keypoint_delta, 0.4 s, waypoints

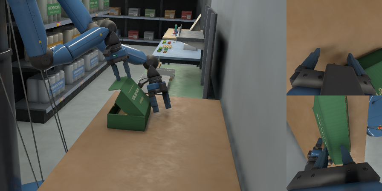R -73 385 1441, 33 94 -5, -93 33 13, 40. L 114 537 1466, 28 91 -31, -62 -7 -78, 90. Base. Camera 573, 1 31 95, 100 -4 0

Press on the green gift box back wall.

R500501500497501500506498499 L495501501500500500500501500 B500500500
